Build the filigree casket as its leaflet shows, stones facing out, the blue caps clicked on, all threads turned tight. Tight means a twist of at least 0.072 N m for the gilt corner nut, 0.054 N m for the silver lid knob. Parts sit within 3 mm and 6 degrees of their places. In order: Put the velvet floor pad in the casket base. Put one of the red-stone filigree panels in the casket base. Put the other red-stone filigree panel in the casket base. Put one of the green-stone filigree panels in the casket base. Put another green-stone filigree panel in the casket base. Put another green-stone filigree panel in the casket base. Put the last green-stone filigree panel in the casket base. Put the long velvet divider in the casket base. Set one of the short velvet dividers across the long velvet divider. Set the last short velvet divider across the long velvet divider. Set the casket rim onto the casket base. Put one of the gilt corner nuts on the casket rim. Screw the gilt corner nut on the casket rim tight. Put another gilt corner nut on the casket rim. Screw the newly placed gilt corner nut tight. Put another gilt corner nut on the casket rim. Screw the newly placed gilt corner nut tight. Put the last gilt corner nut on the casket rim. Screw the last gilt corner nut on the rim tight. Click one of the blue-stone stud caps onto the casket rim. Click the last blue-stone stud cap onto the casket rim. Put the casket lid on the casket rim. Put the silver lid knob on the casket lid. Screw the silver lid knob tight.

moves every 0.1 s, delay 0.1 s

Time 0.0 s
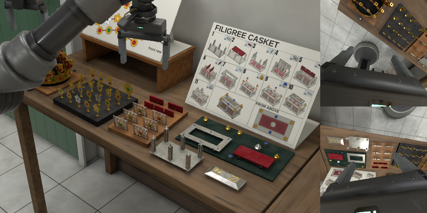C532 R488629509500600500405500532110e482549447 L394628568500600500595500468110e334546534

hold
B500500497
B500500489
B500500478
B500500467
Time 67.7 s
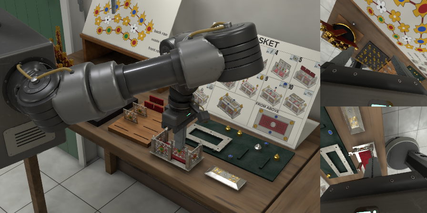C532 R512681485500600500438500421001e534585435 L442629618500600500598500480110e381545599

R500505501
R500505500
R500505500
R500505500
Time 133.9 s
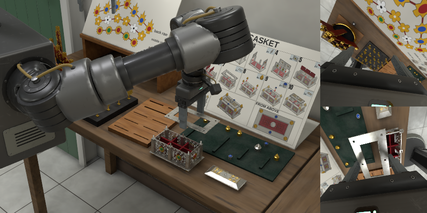C532 R519673505501600500439501421079e531582449 L442629618500600500598500480110e381545599

R488504492500501500500
R493505495
R497505498
R499503499
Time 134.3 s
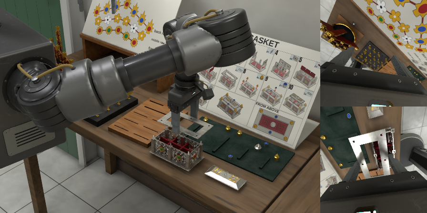C532 R517675503501600500438501421079e532583448 L442629618500600500598500480110e381545599

hold
hold
hold
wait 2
R496501496
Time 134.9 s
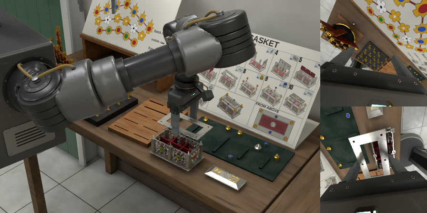C532 R517675503501600500438501421079e532583448 L442629618500600500598500480110e381545599

R492503491
R489504487500499501500
R489505486
R491506488
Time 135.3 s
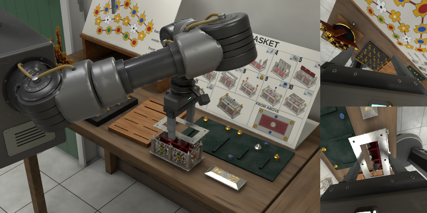C532 R512677498500600501439500421079e533585445 L442629618500600500598500480110e381545599

R494508492
R497509497499500500500
R499509499
R500506500
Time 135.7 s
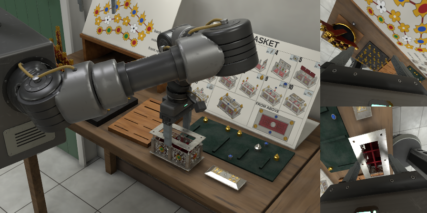C532 R511681496500600500439499421079e534587445 L442629618500600500598500480110e381545599

hold
hold
R499499500
hold
R499501500
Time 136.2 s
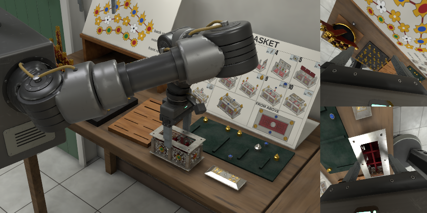C532 R511681496500600500439500421079e534588446 L442629618500600500598500480110e381545599

R500503500
R500504500
R500505500
R499505500500502500500
